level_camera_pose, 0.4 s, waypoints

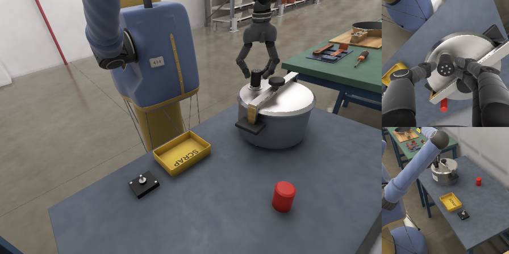R 214 331 760, -1 100 0, 100 1 -6, 40, tips 0 -32 177, 15 30 178, -15 31 178. Base. Camera 1322, -6 59 80, 99 10 0
R554583440499600500600501494040t500500500i500500500m500500500 B500500500

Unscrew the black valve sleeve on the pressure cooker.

R554583440499600500600501494024t500505500i500490500m500489500
